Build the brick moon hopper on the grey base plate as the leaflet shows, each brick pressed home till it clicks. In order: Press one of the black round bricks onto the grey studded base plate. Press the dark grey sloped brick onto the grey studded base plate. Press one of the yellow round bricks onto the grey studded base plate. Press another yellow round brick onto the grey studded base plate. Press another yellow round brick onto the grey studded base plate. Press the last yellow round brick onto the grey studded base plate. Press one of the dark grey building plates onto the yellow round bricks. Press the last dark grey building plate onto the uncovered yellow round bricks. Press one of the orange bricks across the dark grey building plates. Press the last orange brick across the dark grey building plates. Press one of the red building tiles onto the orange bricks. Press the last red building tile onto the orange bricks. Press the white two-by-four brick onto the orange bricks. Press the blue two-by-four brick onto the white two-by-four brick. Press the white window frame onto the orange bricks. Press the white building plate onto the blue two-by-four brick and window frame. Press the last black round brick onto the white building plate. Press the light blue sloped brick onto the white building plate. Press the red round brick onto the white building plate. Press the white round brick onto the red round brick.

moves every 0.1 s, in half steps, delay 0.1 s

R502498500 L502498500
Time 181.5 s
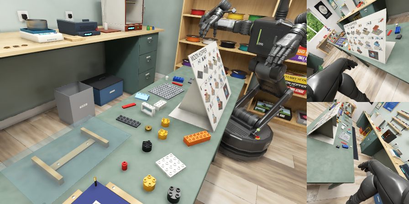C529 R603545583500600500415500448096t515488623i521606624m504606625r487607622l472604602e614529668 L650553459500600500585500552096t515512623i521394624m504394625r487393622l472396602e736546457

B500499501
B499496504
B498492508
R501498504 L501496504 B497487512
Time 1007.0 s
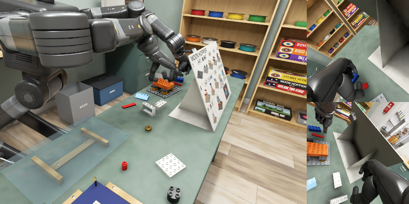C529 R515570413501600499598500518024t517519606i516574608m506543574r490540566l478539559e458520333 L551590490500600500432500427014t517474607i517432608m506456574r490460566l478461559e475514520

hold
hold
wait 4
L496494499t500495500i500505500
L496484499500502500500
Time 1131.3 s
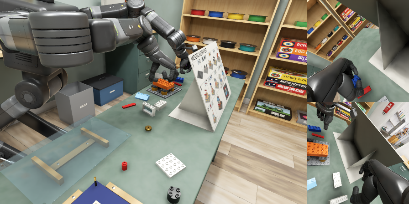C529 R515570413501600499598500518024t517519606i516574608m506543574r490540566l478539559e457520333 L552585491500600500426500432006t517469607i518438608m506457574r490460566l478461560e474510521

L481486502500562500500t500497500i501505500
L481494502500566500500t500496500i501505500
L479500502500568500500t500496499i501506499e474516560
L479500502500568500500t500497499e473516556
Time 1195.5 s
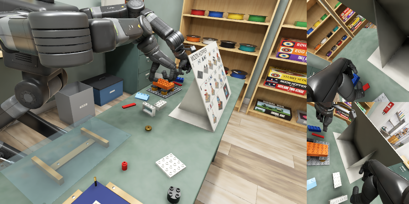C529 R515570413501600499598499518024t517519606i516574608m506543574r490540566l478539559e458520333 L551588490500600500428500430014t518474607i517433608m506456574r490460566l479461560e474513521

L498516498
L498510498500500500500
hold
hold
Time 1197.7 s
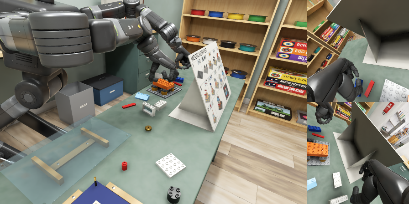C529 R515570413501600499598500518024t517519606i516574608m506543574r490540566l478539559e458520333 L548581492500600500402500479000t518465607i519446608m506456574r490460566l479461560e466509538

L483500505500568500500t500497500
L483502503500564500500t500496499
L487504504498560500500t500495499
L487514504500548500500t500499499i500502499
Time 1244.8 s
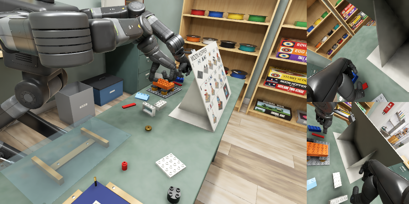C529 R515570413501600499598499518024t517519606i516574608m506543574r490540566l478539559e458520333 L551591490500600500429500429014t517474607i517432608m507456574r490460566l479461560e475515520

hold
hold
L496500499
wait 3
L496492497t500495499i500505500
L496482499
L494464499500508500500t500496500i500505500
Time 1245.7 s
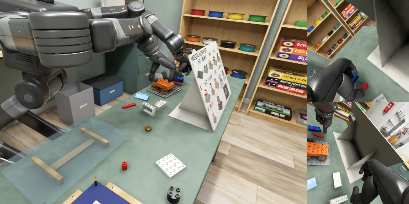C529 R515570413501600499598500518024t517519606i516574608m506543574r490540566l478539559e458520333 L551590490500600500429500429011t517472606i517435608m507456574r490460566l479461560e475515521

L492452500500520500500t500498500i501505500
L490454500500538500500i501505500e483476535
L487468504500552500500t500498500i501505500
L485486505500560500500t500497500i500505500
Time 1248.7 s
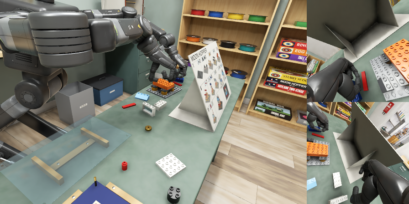C529 R515570413501600499598499518024t517519606i516574608m506543574r490540566l478539559e457520333 L544596494500600500413500550000t517460606i519449608m507456569r490459561l478460555e461522549

L495538497
L495528497
L495522497
L495516495
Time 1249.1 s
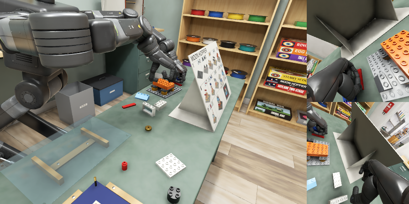C529 R515570413501600499598500518024t517519606i516574608m506543574r490540566l478539559e458520333 L544603494500600500413500550000t517460606i519449608m507456569r490459561l478460555e462525548

L501512494t500499499
L508512489t501497498i501502499m500500499r500499499l501500499
L522510484m500500498r500499498
L533510480t501496499m500500497r500499498l500499498
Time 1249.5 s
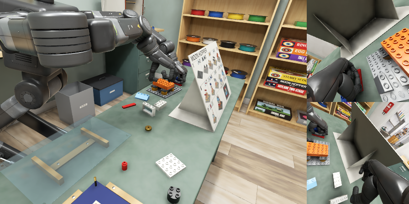C529 R515570413501600499598499518024t517519606i516574608m506543574r490540566l478539559e458520333 L545604493501600499413501550000t517461606i520450606m507456568r490459561l478460555e463526546

L528510481i500502500r499499498
L517510485i500503500m500499498
L506508491r500500499l500500499
Lt501496499r500500499
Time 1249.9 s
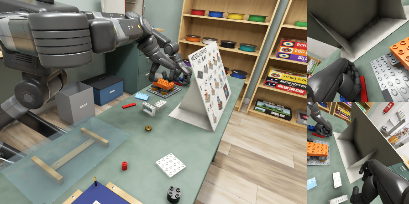C529 R515570413501600499598500518024t517519606i516574608m506543574r490540566l478539559e458520333 L552604491500600499413501550000t517461605i520450606m507456565r490458558l478459553e467529541

L495496497
L494484499
L494468499t500500499i499498500m500501502r500500502l501500501e500492498
L495458497t500507501i498490500m499501506r500500504l501501504e500486498
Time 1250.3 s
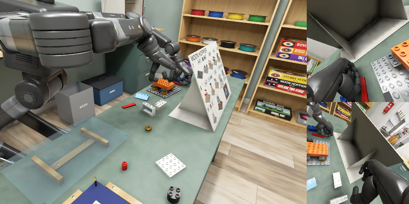C529 R515570413501600499598500518024t517519606i516574608m506543574r490540566l478539559e458520333 L552604490500600500413500550000t517461606i520450607m507455565r490458558l478459552e467528541

L495468497t500512501i498484500r500501504l501503505
Lt500511501i498486501m500500503r500503504l500502505
Lt500507500i499492500m500500502r500501504l500501504
Lm500500504r500501503l500500502
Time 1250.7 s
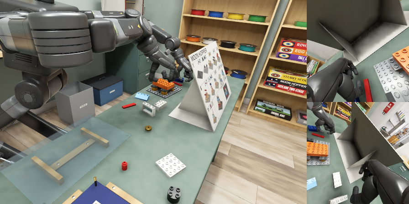C529 R515570413501600499598500518024t517519606i516574608m506543574r490540566l478539559e457520333 L552598490500600500413500550010t517471607i518435608m506456570r490459562l479461557e467525541

hold
L495494497r500500501
L495488497
L495474497500496500500
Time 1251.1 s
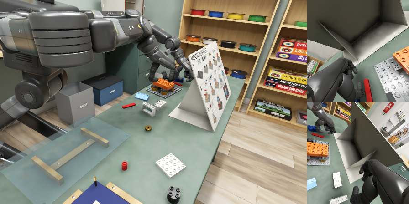C529 R515570413501600499598500518024t517519606i516574608m506543574r490540566l478539559e458520333 L552598490500600500413500550014t517473607i517433607m506456574r490460565l478461559e467524541

L495458497500486500500
L495450497500472500500
L495460495502456500500
L495476495502444500500e509462473
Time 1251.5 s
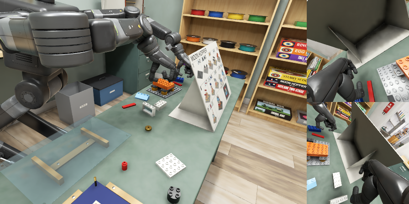C529 R515570413501600499598500518024t517519606i516574608m506543574r490540566l478539559e457520333 L552590490500600499409500541014t517473607i517433607m506456574r490460566l478461559e466519542

L495490497500436500500e515470466
L494498499500432500500
L494502499500432500500
L495502497500432500500
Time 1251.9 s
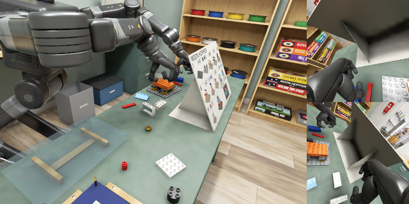C529 R515570413501600499598500518024t517519606i516574608m506543574r490540566l478539559e457520333 L552587490500600500400500500014t517473607i517433607m506456574r490460566l478461559e467511537

L495502497500432500500e527520456
L495502497502432500500
L495502497500436500500
L496500497500444500500
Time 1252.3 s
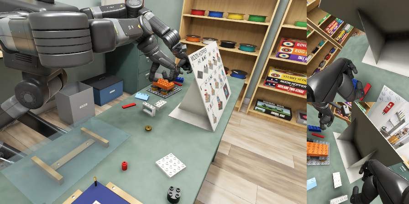C529 R515570413501600499598500518024t517519606i516574608m506543574r490540566l478539559e458520333 L551587490500600500411500455014t517473607i517433607m506456574r490460566l478461559e471512529

L496502497500460500500
L496508499502474500500
L496516499
L496522499
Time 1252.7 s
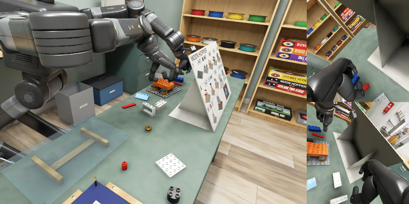C529 R515570413501600499598499518024t517519606i516574608m506543574r490540566l478539559e458520333 L551588490500600500428500430014t517473607i517433607m506456574r490460566l478461559e474514522

L496518497500500500500
L496510497
hold
hold
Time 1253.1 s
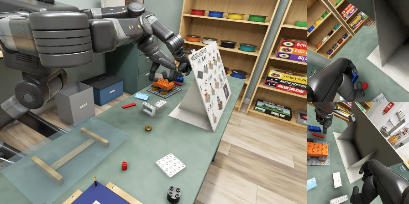C529 R515570413501600499598500518024t517519606i516574608m506543574r490540566l478539559e458520333 L551591490500600500429500429014t517473607i517433607m506456574r490460566l478461559e475516521

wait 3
L498494500t500495500i500505500
L496484499500502500500
L494464499500510500500i501505500
L492452500500520500500t500498500i501505500e488474520
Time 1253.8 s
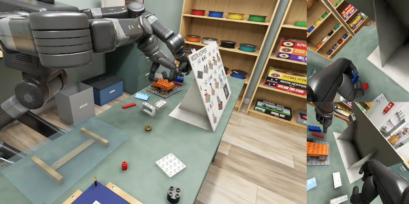C529 R515570413501600499598500518024t517519606i516574608m506543574r490540566l478539559e458520333 L551590490500600500429500430009t517470607i518436608m506456574r490460566l478461559e475515521

L489454502500536500500i501505500e480474537
L487470504500550500500t500498500i500505500
L487486506500560500500t500497500i500505500
L485494505500566500500t500497500i500505500
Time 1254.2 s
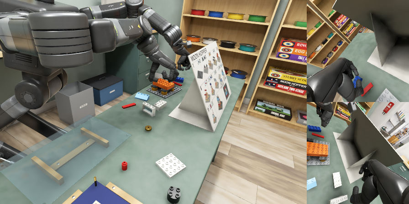C529 R515570413501600499598500518024t517519606i516574608m506543574r490540566l478539559e458520333 L550582491500600500415500447003t517467607i519442608m506456574r490460566l478461559e471509528

L485500505500568500500t500497500i501505500
L483500505500568500500t500497500i501505500e473516552
L483500505498568500500t500497500e475516546
L483500505498568500500t500497500
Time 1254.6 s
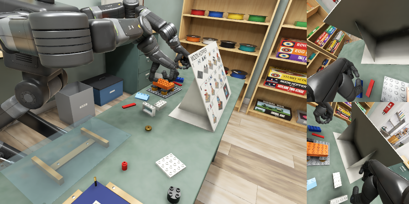C529 R515570413501600499598499518024t517519606i516574608m506543574r490540566l478539559e458520333 L547581492500600500400500491000t518464607i519447608m506456574r490460566l478461559e465510541

L485502505500564500500t500496500
L485504503500560498500t500495499
L487514502500548498500t500499499i500501499
L489530502500534500500t500498498i500503498m500500499r500500499l500499499
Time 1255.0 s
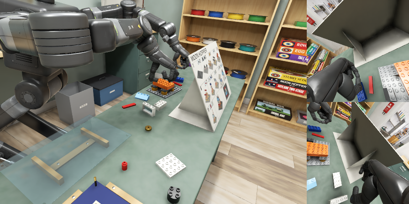C529 R515570413501600499598500518024t517519606i516574608m506543574r490540566l478539559e458520333 L545581494500600500406500535000t517460607i519448609m506456574r490460566l478461559e460514548

L492546500500518500500m500500497r500500497l501499498
L495558497l501499497e512534492
L495550497m500500497r500500497
L495532497m500500497r500499498l500500498
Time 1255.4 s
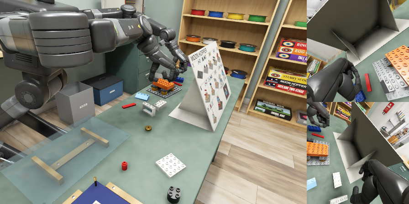C529 R515570413501600499598500518024t517519606i516574608m506543574r490540566l478539559e458520333 L544589494500600500413500550000t517461606i519449608m506456572r490460563l479460557e460520550

L495514497l500500499
Lr500499499
Lm500500499
hold
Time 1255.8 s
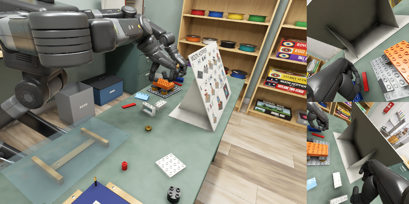C529 R515570413501600499598500518024t517519606i516574608m506543574r490540566l478539559e457520333 L544593494500600500413501549000t517461606i519449608m506456568r490459561l479460555e460521549

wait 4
L496514499
L496528499
L496540497i501501499
L496542497500502500500
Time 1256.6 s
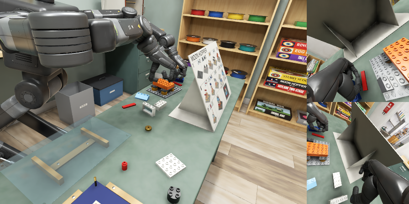C529 R515570413501600499598499518024t517519606i516574608m506543574r490540566l478539559e457520333 L544597494500600500413500550000t517461606i519449608m506456568r490459561l479460555e461522549

L495538497
L495528497t501499499i500502499l500500499
L495522495
L495518495
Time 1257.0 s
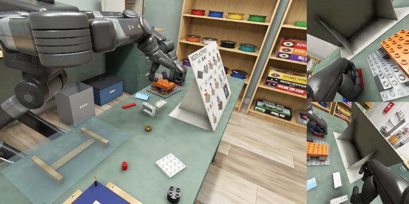C529 R515570413501600499598500518024t517519606i516574608m506543574r490540566l478539559e457520333 L544604494500600499414500550000t518461606i520449608m506456568r490459561l478460555e462526548

L501512494
L508512491t500496498i500502499m500500499r500500499
L522510484m500500498r500499498l500499499e525518468
L533510480i500502500m500499498l500499498e531516457
